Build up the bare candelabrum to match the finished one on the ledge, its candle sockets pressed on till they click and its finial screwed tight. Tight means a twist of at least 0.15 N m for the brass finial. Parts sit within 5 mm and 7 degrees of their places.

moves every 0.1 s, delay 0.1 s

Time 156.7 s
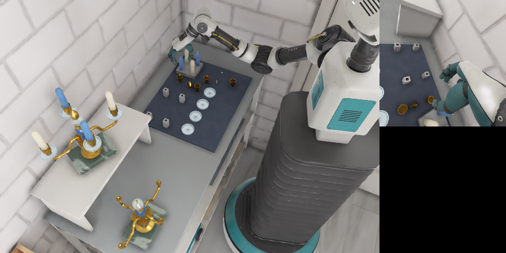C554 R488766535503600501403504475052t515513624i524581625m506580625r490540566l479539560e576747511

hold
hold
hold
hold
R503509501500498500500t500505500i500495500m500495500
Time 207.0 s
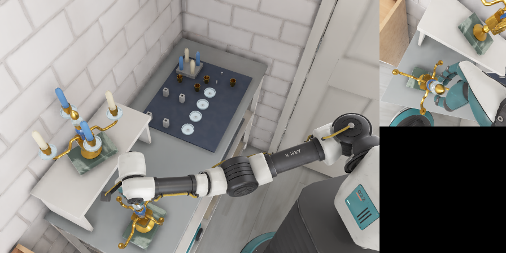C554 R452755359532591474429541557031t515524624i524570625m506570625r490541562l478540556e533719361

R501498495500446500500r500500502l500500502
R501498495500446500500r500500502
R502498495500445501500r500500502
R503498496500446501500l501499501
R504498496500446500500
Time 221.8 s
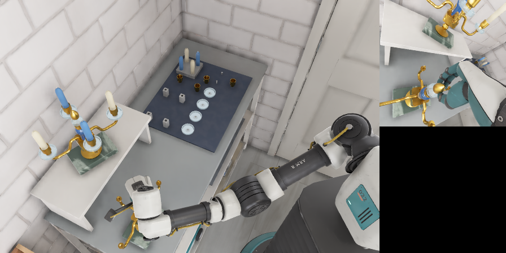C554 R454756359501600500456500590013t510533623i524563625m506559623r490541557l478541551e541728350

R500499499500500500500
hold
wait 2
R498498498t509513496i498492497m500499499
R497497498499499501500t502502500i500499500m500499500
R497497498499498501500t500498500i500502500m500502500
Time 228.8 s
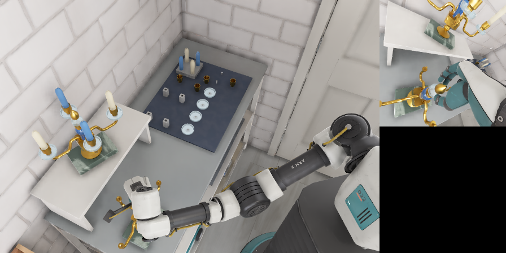C554 R452755358500600500455500589030t515525624i524570625m506570625r490541566l478539559e541728349

R501499499500484500500t500499500
R502499500500466501500
R502499500500455501500
R502497500500451501500
R502498500500448501500
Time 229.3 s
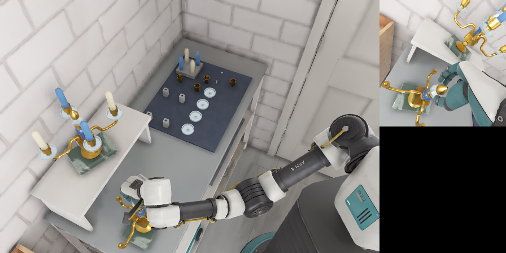C554 R452755358500600499417501556032t515523625i524570625m506570625r490540567l478539559e545737352

R501498499500448500500
R501498499500463500500
R501497499500483501500
hold
hold
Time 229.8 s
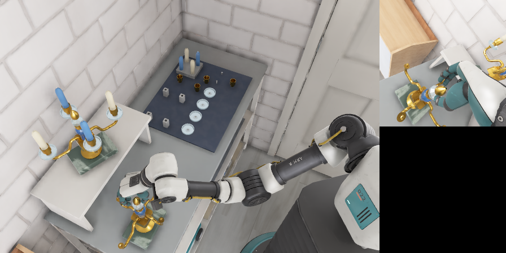C554 R452755358500600500400500497032t515523625i524570625m506570625r490540567l478539559e547743363

R503500500t500503500i500498500m500497500
R504502502500502499500t500506500i500495500m500495500
R504501502m500495500
R502499500500502500500t500505500i500495500m500495500
R502498499500502500500t500505500i500495500m500499500
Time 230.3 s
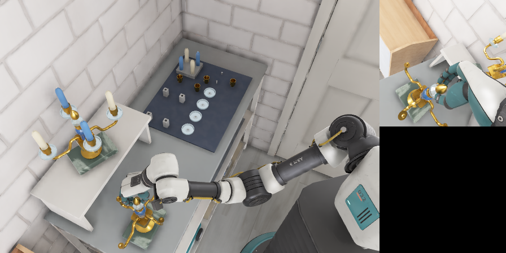C554 R453756358500600500400500499022t515528625i524566625m506566626r490540567l478539559e547744363

R502498498500503500500t500505500i500495500
R502498499500510500500t500501500i500499500m500498499
R501498499500517500500t501512496i499495498m500491497r500500498l500500499
R501498499500522500500t503524491i498489496m500485494r500500497l500500497
R502498499501525500500t503524491l501500497
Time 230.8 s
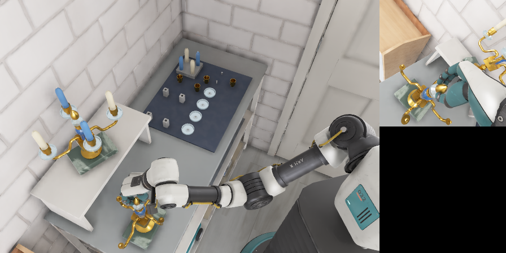C554 R453756358500600499401501513018t514531625i524563625m506566626r490540566l478539559e548743361

R502498499501526500500t505524491i497489496r500500497
R501498500500526500500t507526490i497488496m499484494r500500497l501501498
R502497501500526500500t510529487i497487495m499482492l501501498
R503497501501525500500t513532486i497486495m499480491r500500497l500500498
R502498500500498500500l500500498
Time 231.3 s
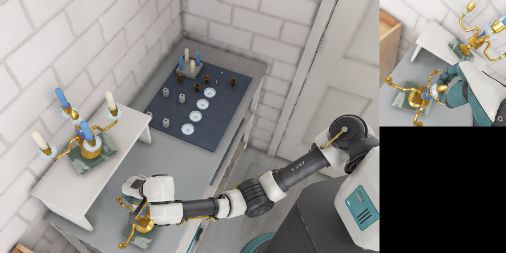C554 R453756358500600499419501559014t509533623i525560625m507566626r490540561l479540555e546739354

Rt514531486r500500497l500500498
Rt514532486r500501497l500501498
hold
hold
R501498500501499500500t512528488i496487495m498483493l500501499
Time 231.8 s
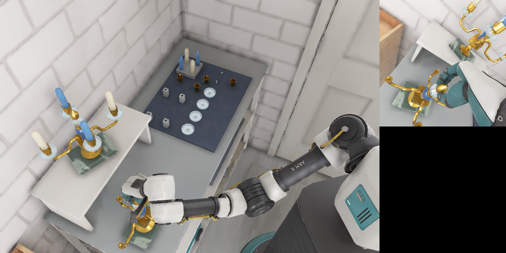C554 R453756358500600499416501554014t511533624i526560625m507565626r490541558l479541552e547740354

R502497501t505512496i498495498m499493497
R502497501501499500500t500499500i500501500m500501500l500500501
R502497501501497500500t500497500i500503500m501503500l500499501
R502497501500490500500t500496500i500504500m501505500
R502498500500482500500t502491500i500508500m500508500r500500503l500500502
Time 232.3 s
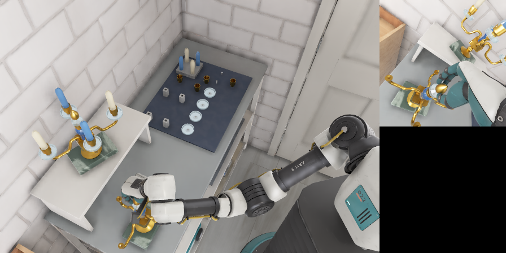C554 R453756358500600500413500550020t511530624i526564625m507567626r490541557l478541552e547740354

R501498500500476500500t503491500i498508500m500504500r500499504l500500502
R501498499500473500500t503495500i498505500m499500499l501498505
R501498498500473500500i498501500r500500505
R501498498500474500500t501501500r500500504l500500503
R502498499500484500500m500499500l500500502
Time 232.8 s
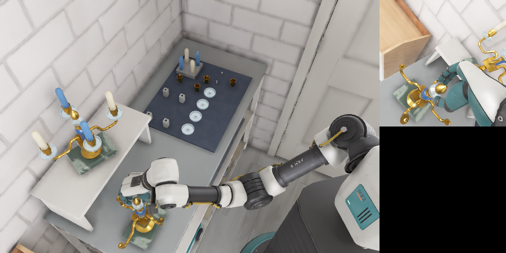C554 R453756358500600500400500507033t514522624i524571625m506571625r490540563l479539557e547743361

Rr500500502l500500502
hold
R501498499
Rt501504500i500496500m500496500
hold
R501498500499501501500t501504500i500496500m500495500
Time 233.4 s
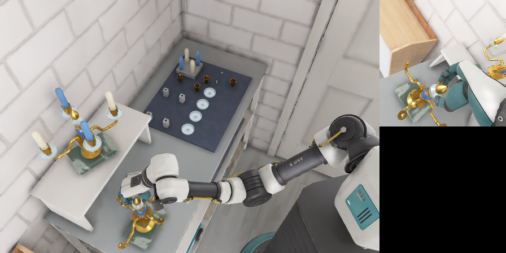C554 R453756358500600500400500498031t514523624i524570625m506570625r490540566l479539559e547744363

Rt500503500i500496500m500495500
R501499499500502500500t500503500i500496500
Rt500503500i500495500m500501500
R502498498500503500500t500503500i500495500m500501500
R502498499500510500500t500499500i500495500
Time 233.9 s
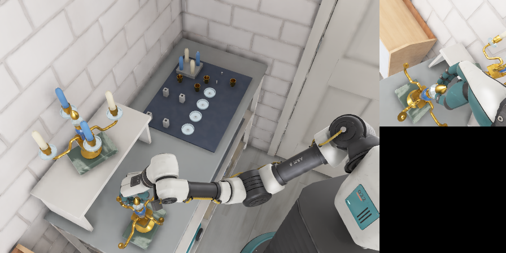C554 R453756358500600500400500500020t515528624i524563625m506565625r490540566l479539559e547744363

R502498499500517500500t500505499i499498499m500496499
R502498499500522500500t502516495i498493497m500491497r500500498l500500498
R502498500500525500500t503526491i498488495m499486495r500500497l501500497
R502498500500526500500m499486494
R502498500501525500500t505525490i498488495m499484493r500500497l501501497
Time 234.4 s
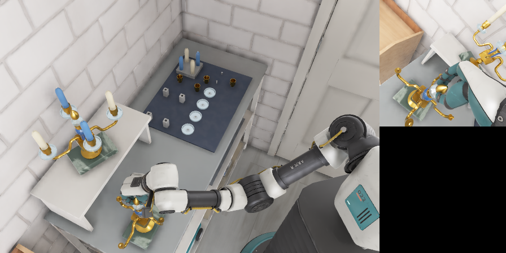C554 R453756358500600499405500531017t514531624i524561625m507566625r491540564l479539558e548742357

R501497500501526500500t506527489i497487495m499483493r500500497
R502497501500526500500t508528488i496487495m499482492l500500498
R502497501500526500500t511528488r499500497l500500498
R503497502501525499500t513528488l500500498
R502498500500499500500
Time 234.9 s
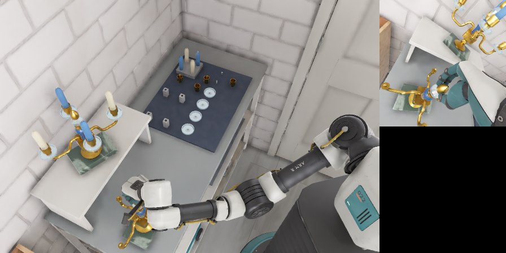C554 R452756357499600499428500570014t507533623i524558624m505566626r490540560l479540554e545736352

Rt509529487i497487495m500478490r500501498l500501498
R505497501
Rt503527488
Rt502527488r500501499l500501499
Rt501525490i498489496m499480492
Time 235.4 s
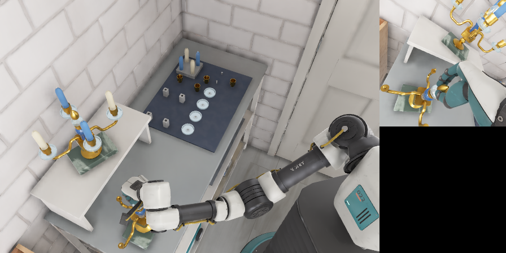C554 R452756357499600499428500569011t518535623i524557624m506565625r490541557l478541552e545737352

R505497502t500512496i499495498m500491497
R506497503501499499500t500499500i500501500m500501500r500499501l500499501
R506497504501498498500t500497500i499503500m500502500
R506497504501497499500t500495500i500504500m500504500
R505497504501489500500t498491500i499509500m500506499r500500502l501499502
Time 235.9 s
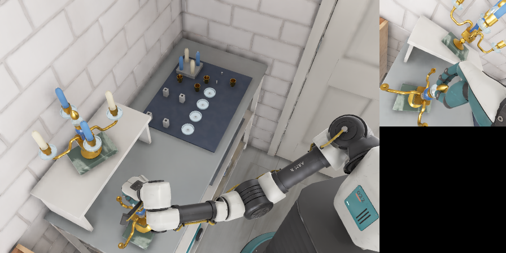C554 R453756357500600500427500568016t518533623i525560625m506568626r490541557l478541552e545737352

R503499502500477500500t497490500i498507499m500504499r500500504l501498503
R501499499500469500500t497493501i498507500m500500499r500499504l501499505
R501499498500465499500t498498501i499503500m500498500r500500506
R500498498500464500500i500500501l500499503
R500498498500464500500i500498500l500500502
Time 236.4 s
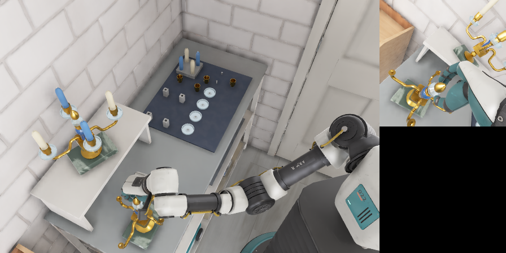C554 R454755359501600500406500534034t515522624i523572625m506571625r490540562l479539557e548742357

R502498499500474500500r500500502l500500502
hold
R502498499499498500500
hold
hold
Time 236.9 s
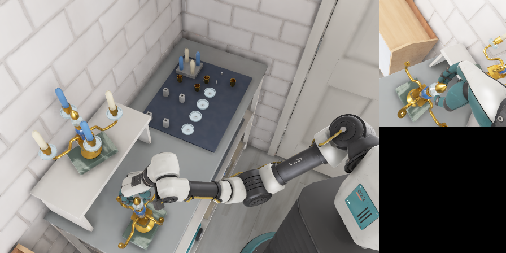C554 R454755359501600500400501497032t515523624i523570625m506571625r490540566l478539559e547744363

hold
hold
hold
R500498499
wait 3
R501499499500500501500t500505500i500496500m500495500
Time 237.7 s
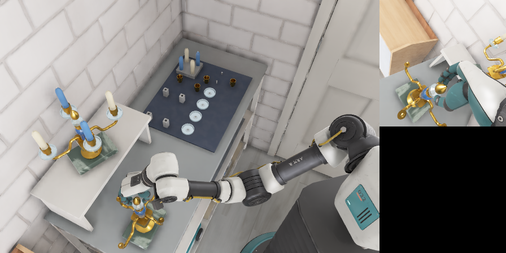C554 R453755359501600500400501498032t515523624i523570625m506571625r490540566l479539559e547744364

R501499499500501501500
Ri500496500m500495500
R501498499500502500500t500504500i500495500m500495500
Rt500504500m500495500
R502498499500503500500t500504500i500495500m500499500
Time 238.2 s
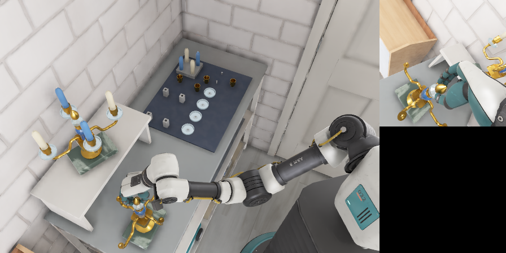C554 R453756359500600500400500499021t515528624i523565625m506565626r490540566l479539559e547744363

R502498499500510500500t500501500i500499500m500498499
R502499499500517500500t501513496i499494498m499492497r500500498l500500499
R502499499501522500500t502524491i498489496m499486494r500500497l501500497
R502498499501524500500
R502498500500526500500t504523491i498489496m500485493r500500497l501501497
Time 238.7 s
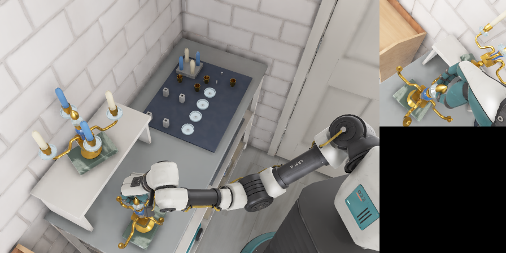C554 R453756358500600500402500521017t514531624i524562625m506565626r490540565l479539558e548743359

R502498500500526500500t506525490i498488496m500483493r500500497l501501498
R502497500500526500500t508528488i497486495m499482492r500500497l500500498
R502497501501525500500t510530487m498481491r500500497l500500498
R503497501501519500500t512530487r500500497l500500498
R503497502501514500500t514529487l500501498
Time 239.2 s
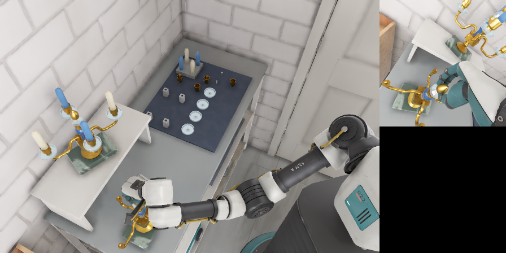C554 R452756358499600500424500565014t507533623i524559624m505565626r491540560l479540554e546738353

R503497502500511500500
R503498500500498500500t517529487i497488495m501480491r499501498l500501498
hold
hold
Rt516529487i496486494m499480490r500502499l500501499
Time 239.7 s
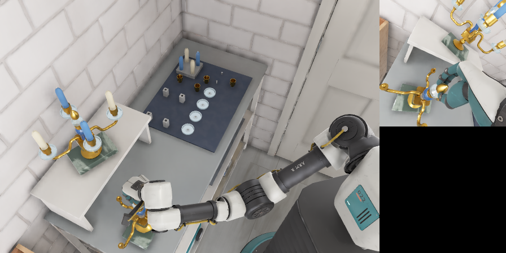C554 R453756358499600500426499568014t509534623i525560625m506565626r490541557l478541551e546737352

hold
R501498499500500500500
Rt517529486
hold
Rt518530486r500501500
